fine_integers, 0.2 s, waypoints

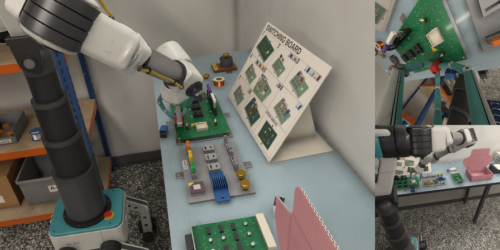R 418 -127 41, 1 50 -87, -86 -44 -26, 21, tips 0 -22 199, 8 5 198, -16 10 199. Base. Camera 389 -1090 616, 5 84 -53, 99 -12 -9
41788,-12741,4083,-23155,13201,3432,2111,0,-2247,19907,794,474,19801,-1639,990,19870,0,0,0

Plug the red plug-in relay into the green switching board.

41748,-12728,3858,-23174,13193,3426,596,0,-1580,19753,672,469,19769,-878,110,19510,2,-7,2
